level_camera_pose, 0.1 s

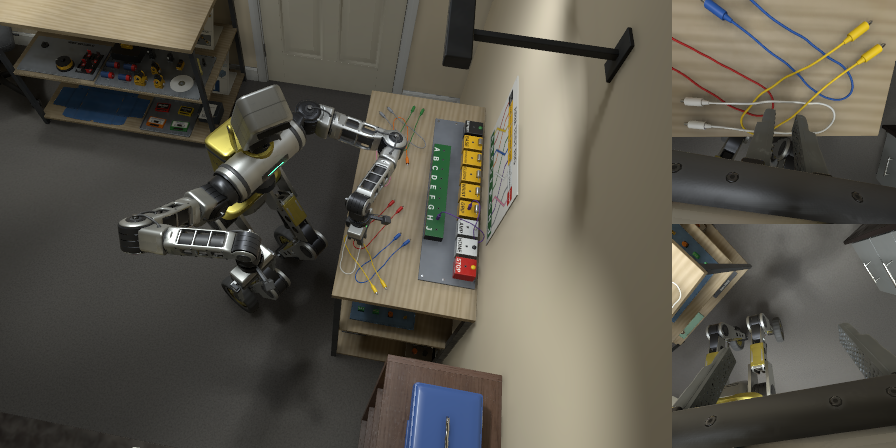R -184 1299 555, 0 100 0, -64 0 -77, 110. L 127 1526 811, 12 99 -4, -39 1 -92, 20. Base. Camera 1634, 2 87 49, 100 -3 0
R454825389500600500436500423110 L532882453512599496461501408020 B500500500

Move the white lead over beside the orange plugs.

L524887440505600498465500406020
